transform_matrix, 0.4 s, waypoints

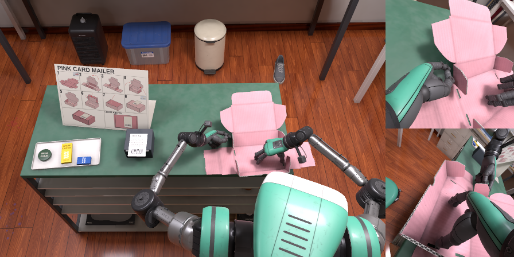R 493 -30 857, 1 1 -100, -8 100 1, 89, tips 15 -5 124, 24 99 126, 6 99 125, -10 40 66, -21 39 60. L 540 160 876, -26 -79 -55, -93 4 38, 0, tips 33 -78 95, 29 -110 121, 5 -40 64, -10 -37 59, -22 -37 55. Base. Camera -267 216 2237, 55 6 -83, 8 -100 -2
right matrix: -0.997 -0.080 0.006 0.493 -0.080 0.997 0.010 -0.030 -0.006 0.009 -1.000 0.857; gripper: 0.089; thumb: 0.015 -0.005 0.124; index: 0.024 0.099 0.126; middle: 0.006 0.099 0.125; ring: -0.010 0.040 0.066; little: -0.021 0.039 0.060
left matrix: 0.276 -0.925 -0.261 0.540 -0.607 0.042 -0.794 0.160 0.745 0.377 -0.550 0.876; gripper: 0.000; thumb: 0.033 -0.078 0.095; index: 0.029 -0.110 0.121; middle: 0.005 -0.040 0.064; ring: -0.010 -0.037 0.059; little: -0.022 -0.037 0.055
base: 0.000 0.000 0.000

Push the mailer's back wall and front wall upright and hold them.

right matrix: -0.997 -0.076 -0.009 0.493 -0.076 0.996 -0.037 -0.030 0.011 -0.037 -0.999 0.842; gripper: 0.095; thumb: 0.016 -0.005 0.124; middle: 0.003 0.111 0.125; ring: -0.010 0.041 0.066; little: -0.021 0.039 0.059
left matrix: 0.302 -0.930 -0.211 0.524 -0.492 0.038 -0.870 0.136 0.816 0.366 -0.446 0.888; thumb: 0.033 -0.078 0.094; little: -0.022 -0.038 0.054
base: 0.000 0.001 0.000
